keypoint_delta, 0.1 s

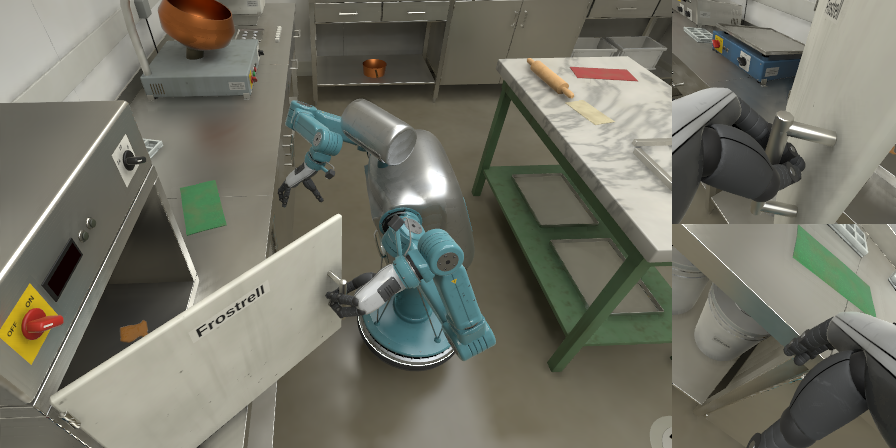R -112 826 959, 10 99 0, -99 10 -4, 96, tips 15 -12 123, 21 106 124, 4 106 125. L -7 648 464, -76 57 33, 40 0 92, 0, tips 15 -45 122, 22 -50 125, 5 -50 123. Camera 1749, 0 70 72, 100 1 0

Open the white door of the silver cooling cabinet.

R500500500 L531500464495501489495501479t505476488i497521490m500506496
